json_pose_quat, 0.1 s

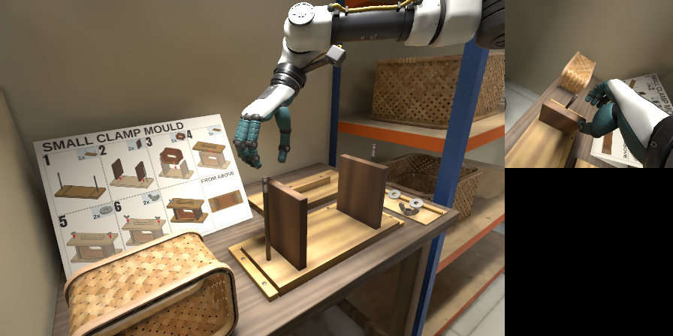R 411 -546 218, 0 15 -99, 85 53 7, 44, tips 15 18 124, 21 76 125, 4 76 125, -12 77 122, -28 79 109. Base. Camera 436 -78 379, 1 -93 -36, -100 1 -6
{"arm": {"position": [0.411, -0.546, 0.218], "rotation": [0.038, -0.482, -0.873, -0.064], "gripper": 0.044, "thumb": [0.015, 0.018, 0.124], "index": [0.021, 0.076, 0.125], "middle": [0.004, 0.076, 0.125], "ring": [-0.012, 0.077, 0.122], "little": [-0.028, 0.079, 0.109]}, "base": [0.000, 0.000, 0.000]}

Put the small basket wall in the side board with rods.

{"arm": {"position": [0.444, -0.529, 0.227], "rotation": [0.041, -0.558, -0.827, -0.050], "thumb": [0.016, 0.017, 0.125], "index": [0.022, 0.077, 0.125]}}
